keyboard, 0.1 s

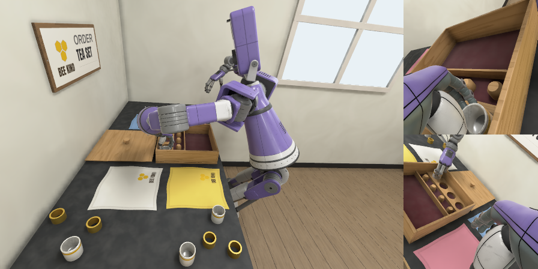R 129 366 1291, 0 100 0, -86 0 -51, 96, tips 15 -12 123, 21 106 124, 4 106 125, -13 107 122. L -141 587 855, 0 100 0, -61 0 -79, 43, tips 16 -16 125, 24 -73 125, 6 -74 125, -10 -44 55. Base. Camera 648, 5 49 87, 100 -10 0

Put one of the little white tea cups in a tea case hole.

L> x1 thumb 0 3 0 index 0 -2 0 middle 0 -2 0
